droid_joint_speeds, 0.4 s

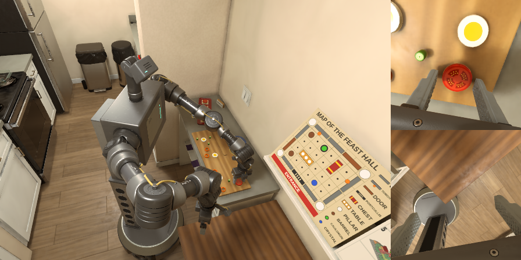R joints -56 134 48 119 -65 12 157, 457 -349 261, 0 0 -100, 0 -100 0, 110. L joints 77 -16 -125 24 -64 22 -103, 624 39 37, 0 0 -100, 89 46 0, 53. Torso joints 926. Base. Camera 461 -805 1217, -11 72 -69, 98 19 4

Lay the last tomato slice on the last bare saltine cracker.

[0.00, 0.00, 0.00, 0.00, 0.00, 0.00, -0.01, 0.00, -0.06, -0.08, -0.23, -0.15, 0.09, 0.20, 0.05, 0.52, 0.000, 0.000, 0.000, 0.000]
